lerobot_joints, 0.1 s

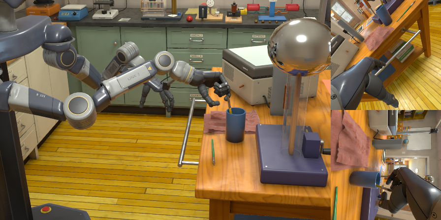R joints -16 83 -48 38 18 -51 -22, 754 108 919, 70 -31 -65, 51 85 14, 12, tips 18 28 107, 18 66 108, 7 44 74, -10 40 65, -21 39 59. L joints 67 51 -60 121 44 -98 24, 446 278 797, 0 0 -100, -100 0 0, 96, tips 15 12 123, 21 -106 124, 4 -106 125, -13 -107 122, -28 -104 102. Torso joints 377. Camera 1027 -1166 1463, -32 86 -40, 94 34 -2
{"right_j1.pos": -16.4, "right_j2.pos": 82.7, "right_j3.pos": -47.6, "right_j4.pos": 37.7, "right_j5.pos": 17.6, "right_j6.pos": -51.1, "right_j7.pos": -21.6, "right_grip.pos": 13, "right_thumb_x.pos": 17.9, "right_thumb_y.pos": 27.6, "right_thumb_z.pos": 106.8, "right_index_x.pos": 17.5, "right_index_y.pos": 66.2, "right_index_z.pos": 108.1, "right_middle_x.pos": 6.5, "right_middle_y.pos": 43.8, "right_middle_z.pos": 73.9, "right_ring_x.pos": -9.5, "right_ring_y.pos": 40.0, "right_ring_z.pos": 65.2, "right_little_x.pos": -21.3, "right_little_y.pos": 38.9, "right_little_z.pos": 59.1, "left_j1.pos": 66.7, "left_j2.pos": 51.2, "left_j3.pos": -59.7, "left_j4.pos": 120.5, "left_j5.pos": 44.0, "left_j6.pos": -98.2, "left_j7.pos": 24.4, "left_grip.pos": 100, "left_thumb_x.pos": 15.0, "left_thumb_y.pos": 12.0, "left_thumb_z.pos": 123.1, "left_index_x.pos": 21.1, "left_index_y.pos": -105.7, "left_index_z.pos": 124.2, "left_middle_x.pos": 4.0, "left_middle_y.pos": -106.2, "left_middle_z.pos": 125.3, "left_ring_x.pos": -12.5, "left_ring_y.pos": -106.9, "left_ring_z.pos": 121.5, "left_little_x.pos": -28.1, "left_little_y.pos": -104.4, "left_little_z.pos": 102.2, "t1.pos": 376.9}

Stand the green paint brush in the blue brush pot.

{"right_j1.pos": -14.2, "right_j2.pos": 81.7, "right_j3.pos": -44.7, "right_j4.pos": 39.0, "right_j5.pos": 18.9, "right_j6.pos": -54.9, "right_j7.pos": -17.5, "right_grip.pos": 13, "right_thumb_x.pos": 17.8, "right_thumb_y.pos": 27.5, "right_thumb_z.pos": 106.8, "right_index_x.pos": 17.6, "right_index_y.pos": 66.2, "right_index_z.pos": 108.1, "right_middle_x.pos": 6.5, "right_middle_y.pos": 43.8, "right_middle_z.pos": 73.6, "right_ring_x.pos": -9.5, "right_ring_y.pos": 40.3, "right_ring_z.pos": 64.6, "right_little_x.pos": -21.1, "right_little_y.pos": 39.0, "right_little_z.pos": 59.3, "left_j1.pos": 66.8, "left_j2.pos": 51.2, "left_j3.pos": -59.7, "left_j4.pos": 120.5, "left_j5.pos": 44.0, "left_j6.pos": -98.2, "left_j7.pos": 24.4, "left_grip.pos": 100, "left_thumb_x.pos": 15.0, "left_thumb_y.pos": 12.0, "left_thumb_z.pos": 123.1, "left_index_x.pos": 21.1, "left_index_y.pos": -105.7, "left_index_z.pos": 124.2, "left_middle_x.pos": 4.0, "left_middle_y.pos": -106.2, "left_middle_z.pos": 125.3, "left_ring_x.pos": -12.5, "left_ring_y.pos": -106.9, "left_ring_z.pos": 121.5, "left_little_x.pos": -28.1, "left_little_y.pos": -104.4, "left_little_z.pos": 102.2, "t1.pos": 376.9}
